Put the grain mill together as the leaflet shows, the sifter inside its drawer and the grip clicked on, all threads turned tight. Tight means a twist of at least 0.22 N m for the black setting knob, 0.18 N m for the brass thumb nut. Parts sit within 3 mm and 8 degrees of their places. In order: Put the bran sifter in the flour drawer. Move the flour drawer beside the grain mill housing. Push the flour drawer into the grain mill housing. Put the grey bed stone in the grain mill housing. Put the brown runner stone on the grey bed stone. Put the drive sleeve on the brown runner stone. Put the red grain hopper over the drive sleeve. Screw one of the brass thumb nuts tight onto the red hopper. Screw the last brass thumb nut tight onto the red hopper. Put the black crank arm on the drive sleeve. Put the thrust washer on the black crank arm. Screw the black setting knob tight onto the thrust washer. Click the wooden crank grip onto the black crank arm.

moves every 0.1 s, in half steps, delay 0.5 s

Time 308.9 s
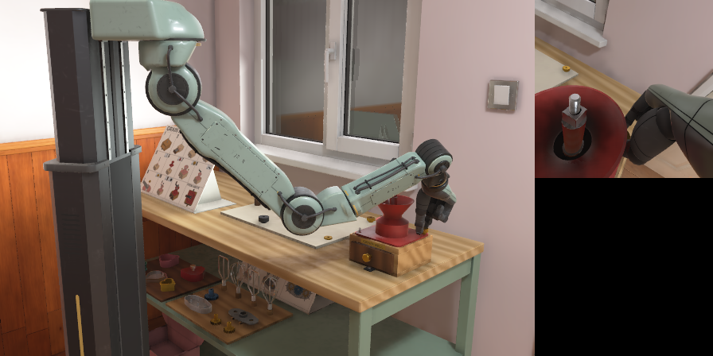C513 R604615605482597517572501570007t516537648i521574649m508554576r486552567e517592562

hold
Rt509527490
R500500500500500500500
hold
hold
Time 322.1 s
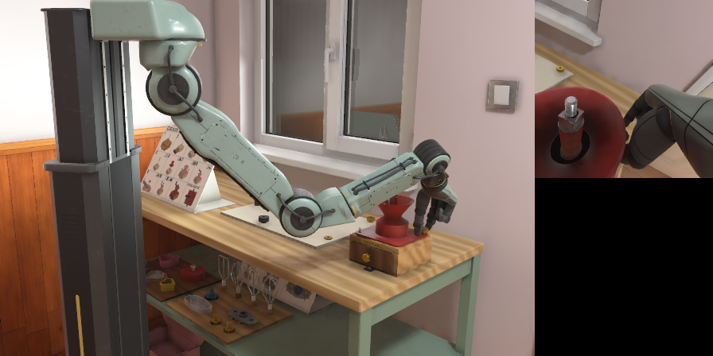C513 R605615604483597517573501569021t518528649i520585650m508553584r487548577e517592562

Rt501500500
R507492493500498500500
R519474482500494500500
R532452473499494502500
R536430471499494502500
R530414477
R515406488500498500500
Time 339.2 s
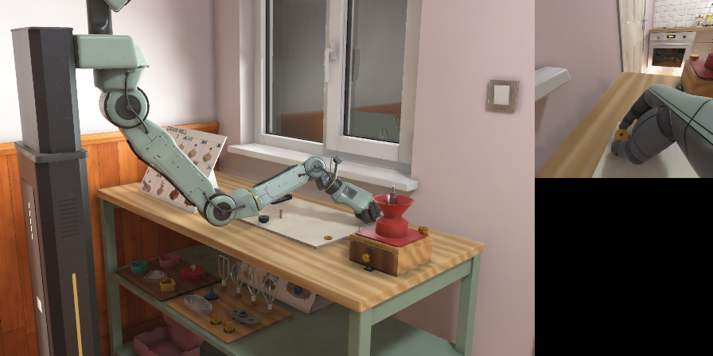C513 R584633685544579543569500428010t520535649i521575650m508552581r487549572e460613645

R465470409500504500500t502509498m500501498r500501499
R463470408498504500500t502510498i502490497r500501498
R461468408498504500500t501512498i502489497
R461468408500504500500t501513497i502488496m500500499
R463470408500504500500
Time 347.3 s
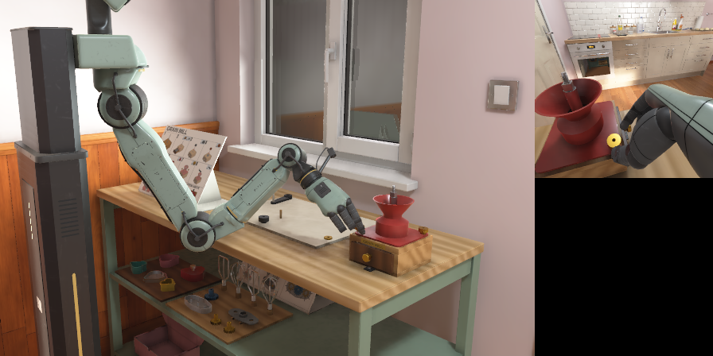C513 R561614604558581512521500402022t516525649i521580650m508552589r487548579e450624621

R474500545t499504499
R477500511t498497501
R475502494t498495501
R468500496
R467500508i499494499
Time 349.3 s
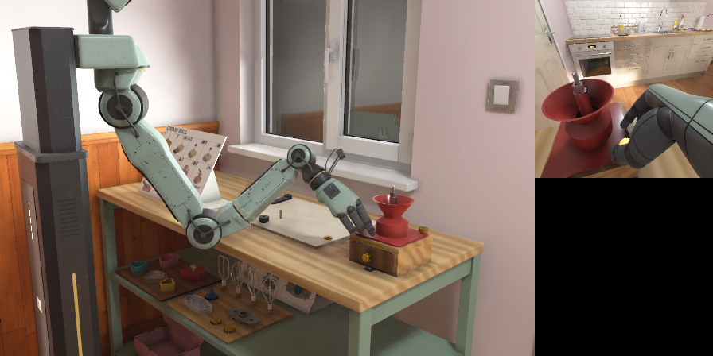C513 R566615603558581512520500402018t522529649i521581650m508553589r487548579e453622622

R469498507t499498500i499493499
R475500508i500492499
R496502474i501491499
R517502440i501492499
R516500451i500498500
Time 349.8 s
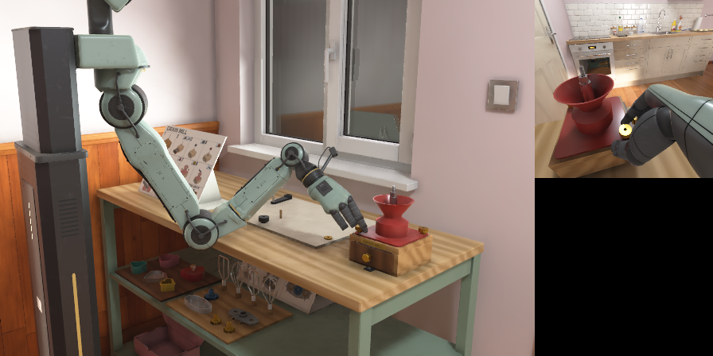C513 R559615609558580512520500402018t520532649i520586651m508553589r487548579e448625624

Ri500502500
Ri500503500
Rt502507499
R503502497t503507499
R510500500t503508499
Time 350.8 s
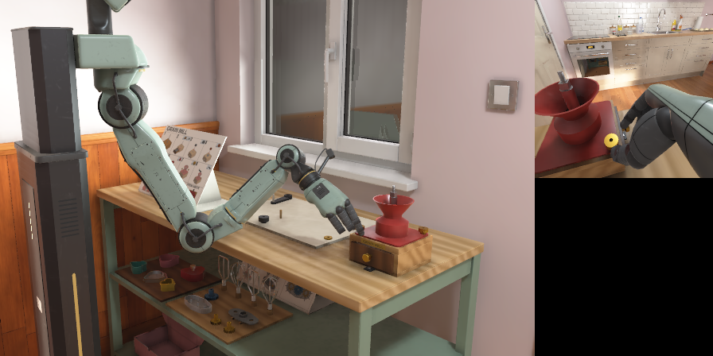C513 R558615602558581512521500402021t517526649i521581650m508553589r487548579e448625620

R500498523t502513498
R480498557
R474500545t498503499
R477500509t497494501
R475502492t496492501i499497500
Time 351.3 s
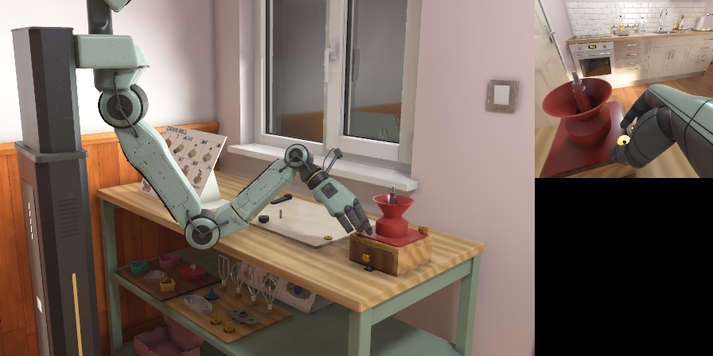C513 R565615603558581512520500402018t522529649i521581650m508553589r487548579e453622621

R468500496t497493501
R467500508i499494499
R475500508i500492498
R498502475i501491498
R521500441i501492499
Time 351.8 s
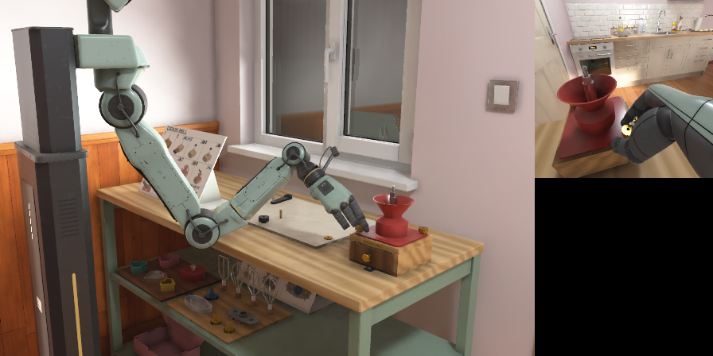C513 R560615609558580512520500402015t521535648i520586651m508553589r487548579e449624624

R525500457i500497500
R522500493i500502500
R525502506i499503501
R532502502t505507500
R533502490t505509499
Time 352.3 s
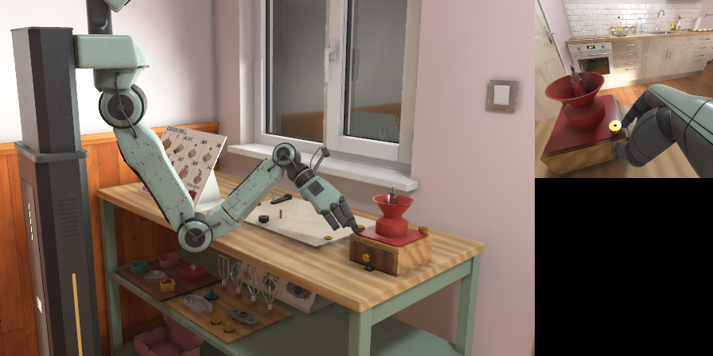C513 R557615606558580512520500402015t519531649i520579649m508552589r487548579e447625621

R525500490t504511499
R502500523t502512498
R482500557t501510498
R474500545t499504499
R475500510t498497501
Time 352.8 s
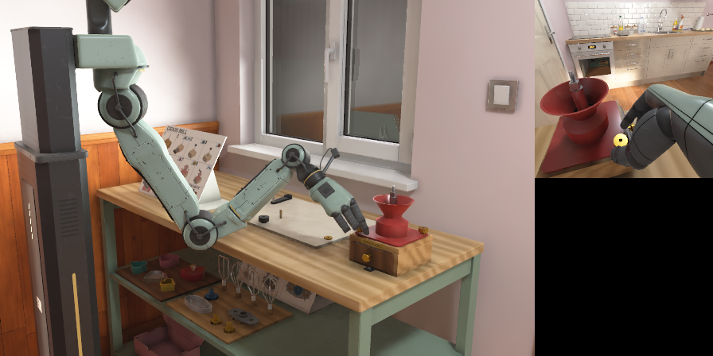C513 R565615603558581512521500402023t519525650i520581651m508553589r487548579e452622621

R475502494t498495501i500498499
R470500497i500495499
R469500509i500494498
R475500510i501493498
R496500474i501491498
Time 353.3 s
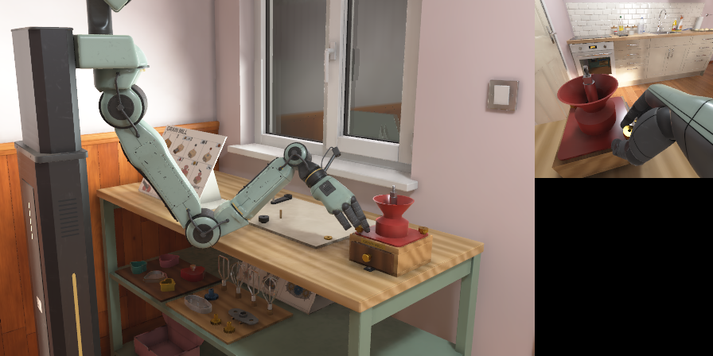C513 R562615610559580511520499402013t521536648i520585651m508553589r487548579e450623624

R519500441i501492498
R525500457i500497500
R522500493i500502501
R527502507
R532502502t504507500
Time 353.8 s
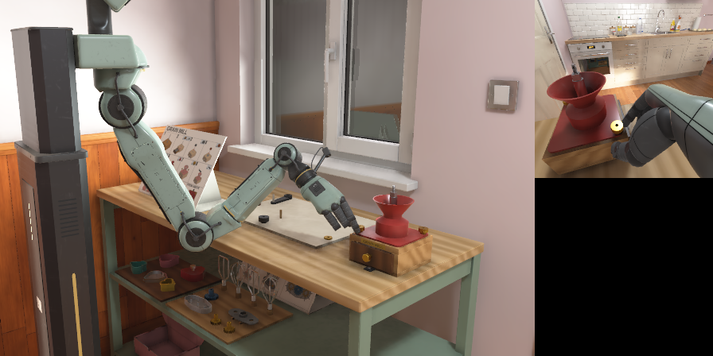C513 R555615609558580512520500402017t520531649i520583650m508552589r487548579e446626623

R532502489t505509499
R523500489t504511499i499501500
R504500524t504514498
R488502555t506516498
R479504542
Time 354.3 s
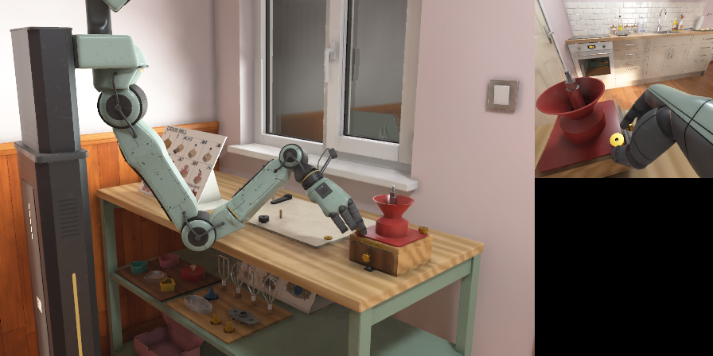C513 R563615604558581512521500402022t517525649i521580650m508552589r487548579e451623621

R475500510t499498500
R472500495t498495501
R470500497t498495501i500495499
R469500507
R475500510t499498500i501493499
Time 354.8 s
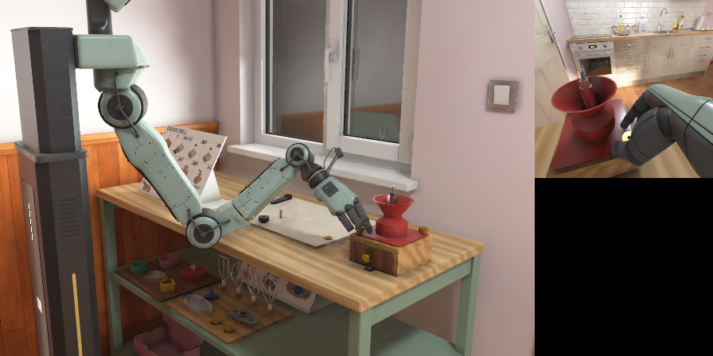C513 R563615610558581512520500402011t522536648i520581650m508552589r487548579e451623624

R496500476i501491499
R518500443
R525500457i500497500
R523500491i500502500
R525502506t503506500
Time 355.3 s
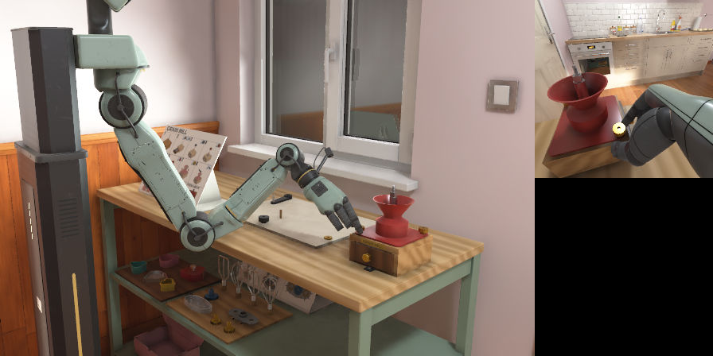C513 R556615609558580511520500402018t520532649i519586651m508553589r487548579e446626624

R532502504t505508499i500503500
R533502490t505509499
R526502486t504511499
R504500507t504514498
R491504529t507518498
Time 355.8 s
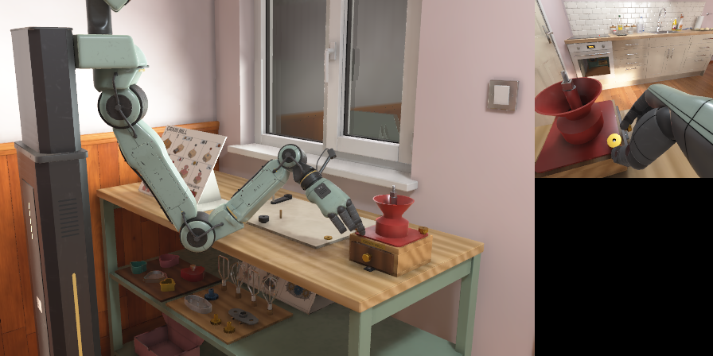C513 R560615603558581512521500402021t516525649i521579650m508552589r487548579e450624621

R480504524t504513498
R473498510
R480498499t498499500
Rt496497500
Rt496497500
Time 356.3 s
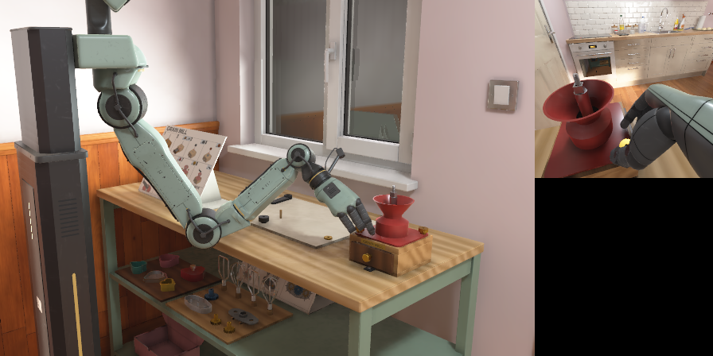C513 R565615605558581512521500402017t520530649i521581650m508553589r487548579e452623622

Rt497498500
R499500504
R501500513t499498500
R501500521
R490500516t500499500
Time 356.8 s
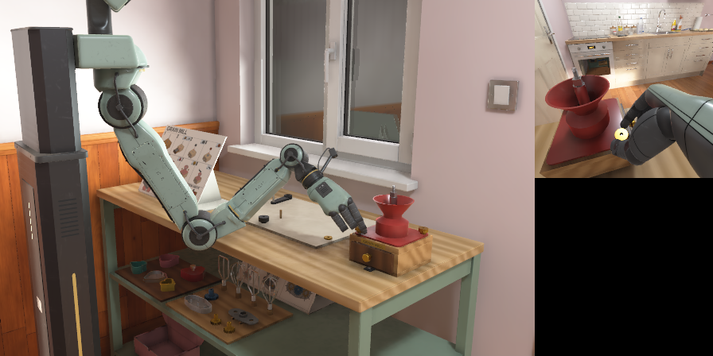C513 R561615606558580512520500402014t521534648i521581650m508553589r487548579e450624622

R478500507i500497500
R471500509i500494499
R475500508i500492499
R496502474i500491499
R518502443i501491499
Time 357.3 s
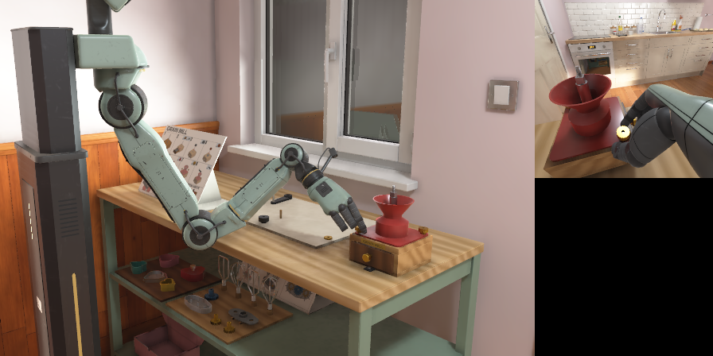C513 R560615609558580511520500402018t519531648i520585650m508553589r487548579e449624624

R525500457i500497499
R522498493i500502500
R525500506t504505500
R532502502t506507500
R533502490t507509500
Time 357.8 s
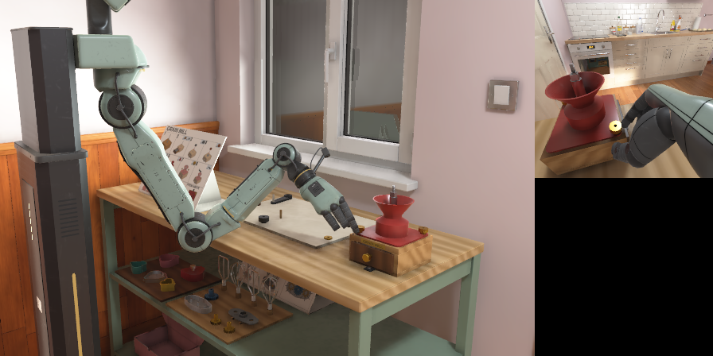C513 R557615606558580512520500402016t519531648i520580650m508552589r487548579e447625621

R523502489t505511499
R502502523t505514498
R488504557t506517498
R481504545t502508499
R477498511t498498500
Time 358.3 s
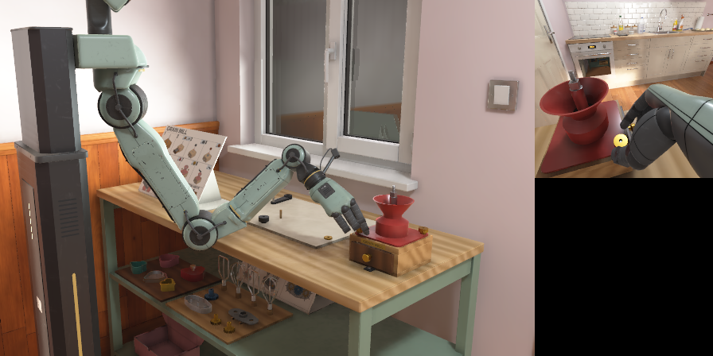C513 R564615604558581512521500402023t518524649i521580650m508553589r487548579e452622621

R473500493t497495501i499499500
R468500496i499496499
R468500506t499497500i499494499
R475500510500500500500i500493499
R496502476t500499500i501492499
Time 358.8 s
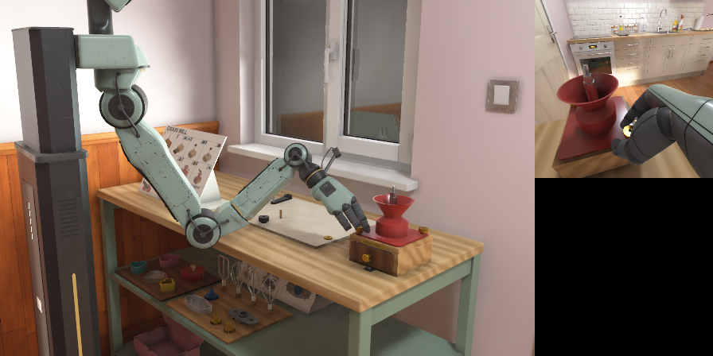C513 R562615610558580511520499402012t522537648i521584651m508553589r487548579e450623624

R516502442i501491498
R525500457i500497499
R522498493i500502500
R525500506t503505500
R532502502t505507500
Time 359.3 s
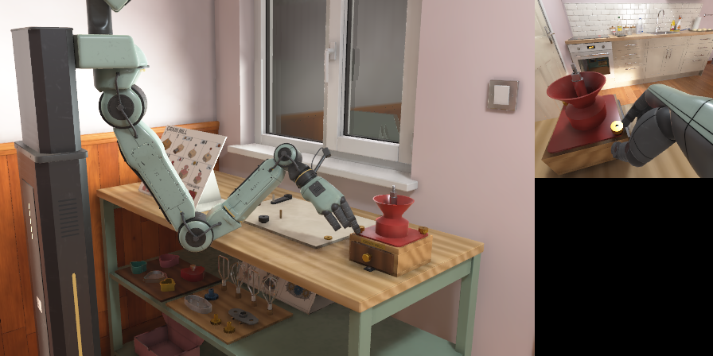C513 R556615609559580512520499402018t519531648i520584651m508552589r487548579e446626623

R533502490t505509499
R523500489t505511498
R502502523t505514498
R488504557t507517497
R481504543t502506499
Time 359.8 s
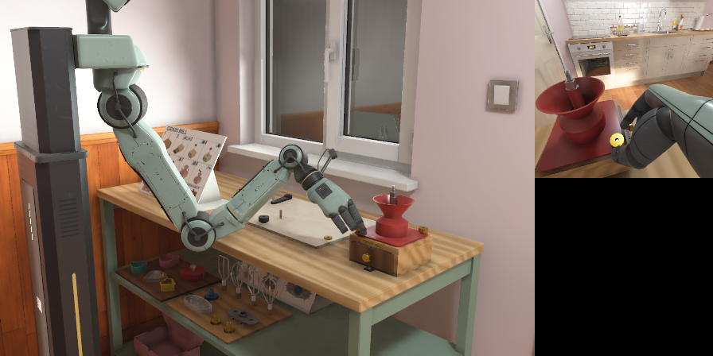C513 R562615604558580512521500402023t516524649i521580650m508553589r487548579e451623621

R477498511t498498501
R472500495t497495501i499499500
R468500496
R468500506i499494499
R474500512500498500500i500493499
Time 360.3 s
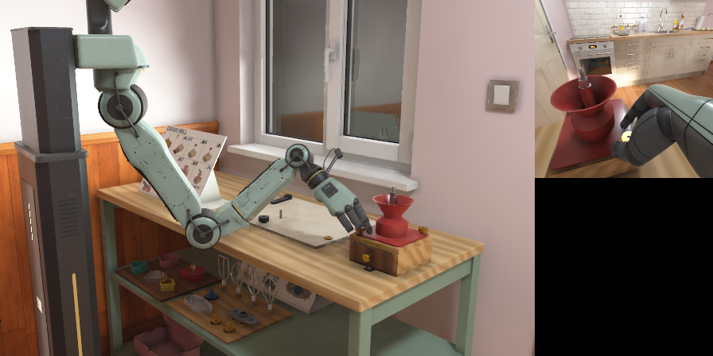C513 R563616610558580512520500402011t522536647i521581650m508553589r487548579e451623624

R494500490500484500500i501492499
R514500468500468500500i501491499
R525500473502462500500i501493499
R525502490502462500500i500496499
R517500498500462500500i500501500
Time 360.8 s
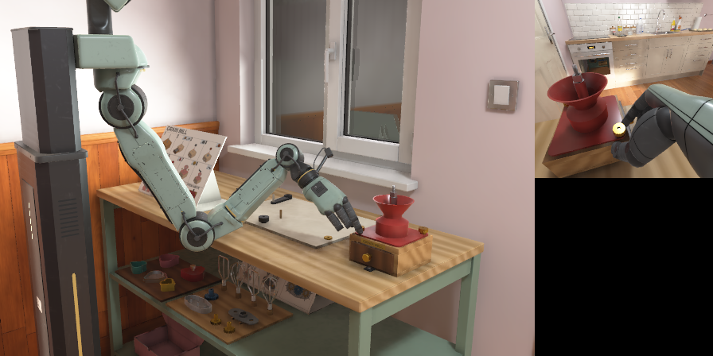C513 R556615610559580512520499402018t519532648i519586651m508553589r487548579e446626624

R509498498500464498500
R503498497500478498500i499502500
R500500498i499502500
hold
hold
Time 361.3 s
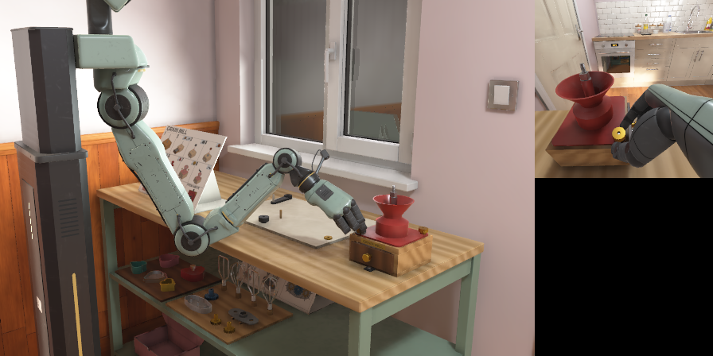C513 R560616606552580529548500412014t519531648i521578649m508552589r487548579e446626616

Rt500501500i500499500
Rt500504500i500496500
hold
Rt500504500i501496500
Rt500499500i501496500
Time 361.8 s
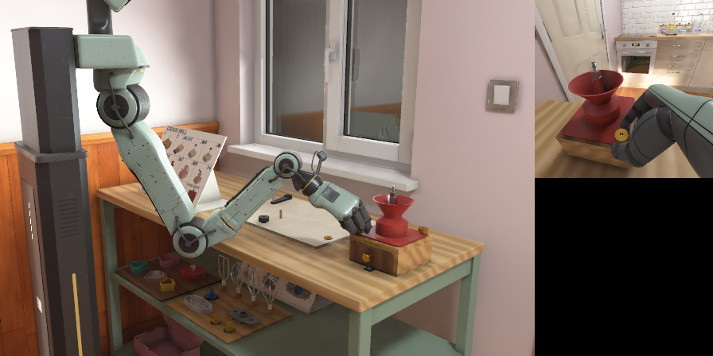C513 R561615606548580535560500420016t519531648i520580650m508553589r487548579e445626614

Rt500499500i500501500
Rt501510497i501491497m500500499r500500499
Rt502522494i503480493m500500496r500500496
Rt503528491i505474490
Rt503527491m500500496r500500496
Ri504474490m500500496r500500497
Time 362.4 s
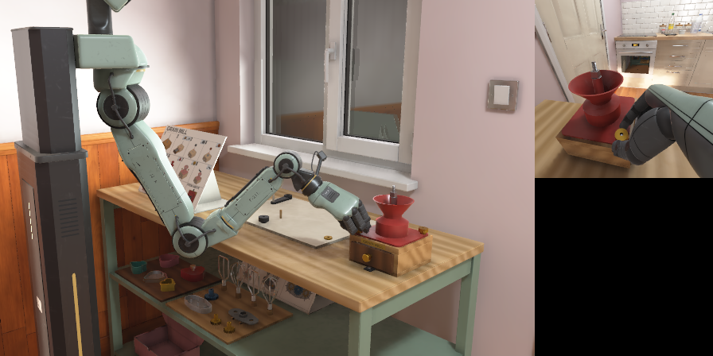C513 R561615606548580535560500420010t520535648i521576650m508553589r487548579e445626614

Ri501474490m500500496r500500497
R502498500500504500500m500500496r500501497
R501500502500522500500
R499502506500544500500t505527491m500500496r500501497
R498502508498558500500
R500502508498564501500m500501497r500501497
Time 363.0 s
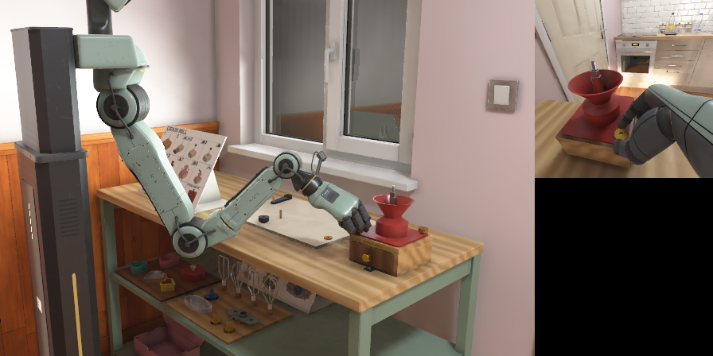C513 R561616606548580536559500420007t519537648i526574650m508553583r487548574e445626614

R502502509500568502500
R502502509500568500500
R502500507500546500500r500502499
R503500503500518502500
R502502500500504502500
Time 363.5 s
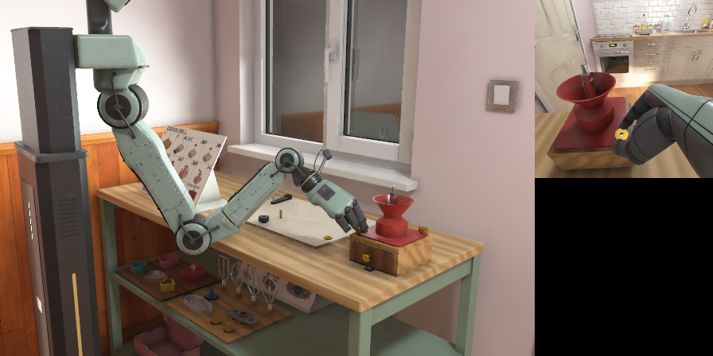C513 R561615606557580517529500404008t519537648i521574650m508553577r487550569e449624622

hold
Rt506522493i504477492
Rt502509497i501490497
R502500500t500499500i500500499
Ri500501500
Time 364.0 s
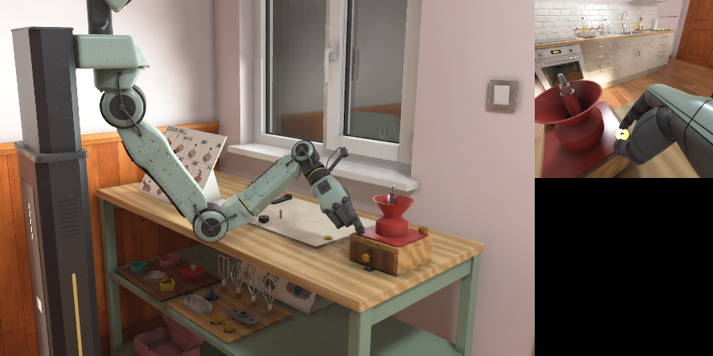C513 R561615607559580493489500401008t517537648i521575650m508554576r487552567e456620628

Rt500499500
hold
Rt501498500i500501500
Rt501495500i499504499m500500502r500499502
Rt502495501i499506500m500497505r500498506
Ri499504500m500499508
Rm500500505r500499506
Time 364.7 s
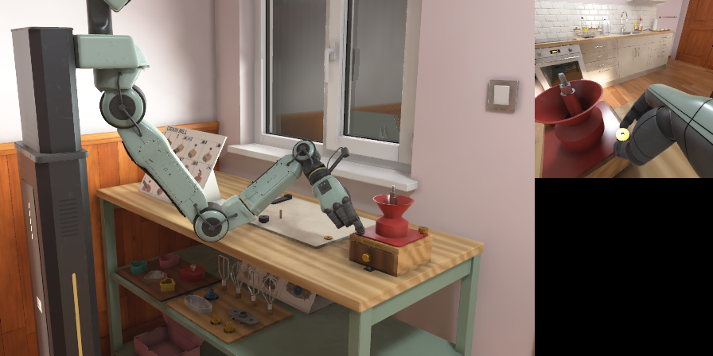C513 R561615607559580493489500401012t517535648i521578650m508554576r487552567e457619628

Rt501500500m500500503r500499506
Ri500499500m500500503r500499506
Rr500499504
Rm500500503
R500500500500498500500m500500503
R499500498500494500500
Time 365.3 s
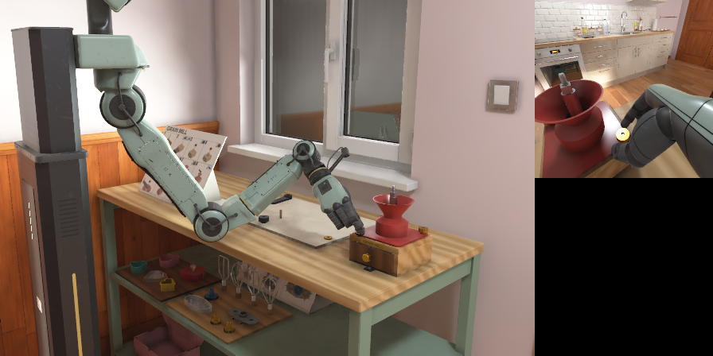C513 R561615607559580493489500401019t519529649i520583650m508552583r487550574e457619628

R499500498500480500500m499501502
R499500496500466500500
R498500491500452500500
R498500491500438500500m500500501
R500500492500436498500
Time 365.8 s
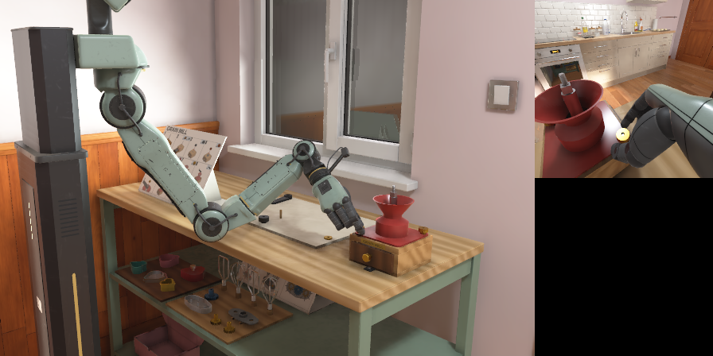C513 R561615607559580494490500400018t519530649i520582650m508552588r487549579e456620628

R500500492500440498500
R501500494500454498500
R501500496502470499500
R500498498502486500500
R500498498500496500500
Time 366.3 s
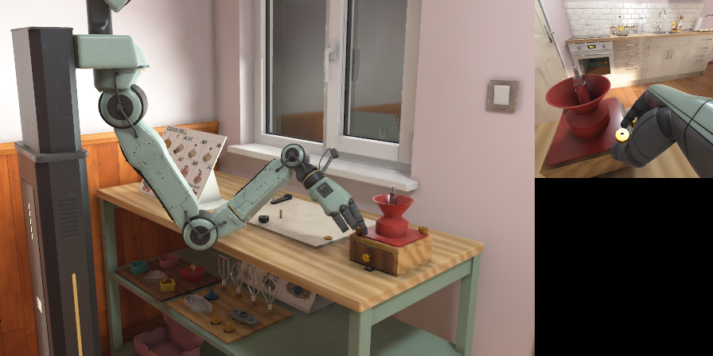C513 R561615606555581522538499407018t519530649i520582650m508552589r487549579e447625619

R500500500
hold
Rt500501500
Rt500505500i500496500
R500502500
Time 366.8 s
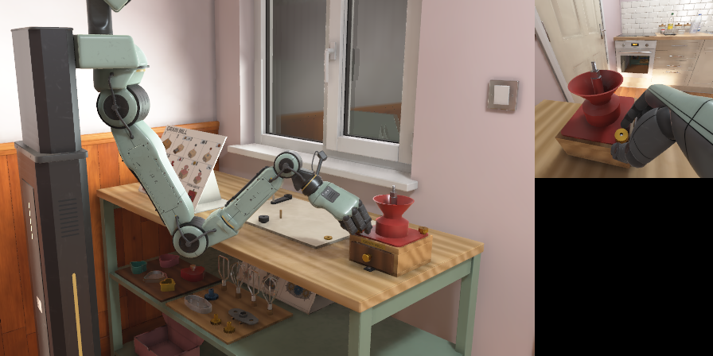C513 R561615606548580535560500420018t519530649i520582650m508552589r487549579e446626614

Rt500505500i500495500
Rt500501500i501495500
Rt500499500i501495500
R500500500i501495500
Rt501509498i501493498m500500499r500500499
Rt502520495i503483494m500500496r500500497
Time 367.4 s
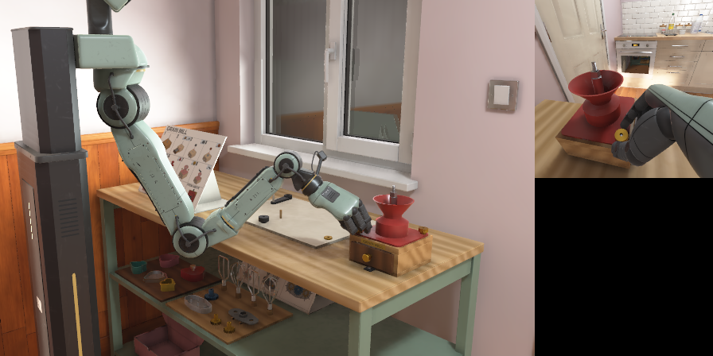C513 R561615606548580535560500420012t519534649i520579650m508552589r487549579e445626614

Rt502526492i503477491r500500496
Rt501519494i502482494m500500496
Rt501512497i502489497m500500496r500500497
Rm500500496r500500497
Rm500500496r500500497
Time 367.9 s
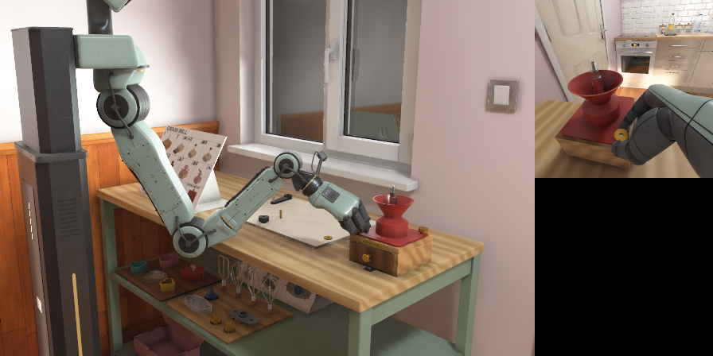C513 R561616606548580535560500420009t520535649i522574650m508552588r487549578e445626614

Rm500500496r500501497
R499500504500518500500
R499500506500542500500i501488496m500500497r500501497
R498500508500556500500t502515496i502486495m500501497r500501497
R500502510500564500500t503518495i502483494
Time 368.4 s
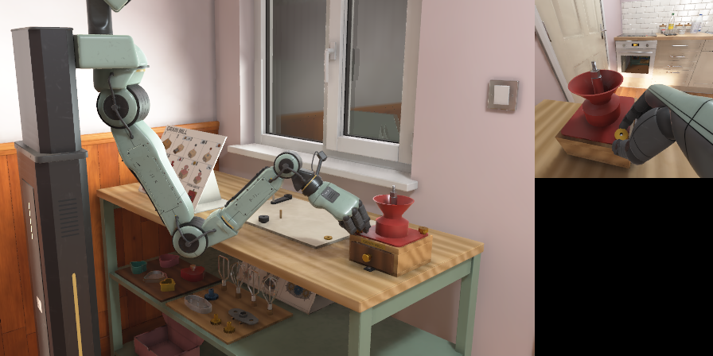C513 R561616606548580535560500420009t520536649i521575650m508553581r487549572e445626614

R502502509500568502500t505520494i503480493r500501498
R502500509500568502500t506523492i503477491m500501499r500501499
R502500507498552500500t507526491i504475490
R501500502498524500500t508526491i505473489
hold
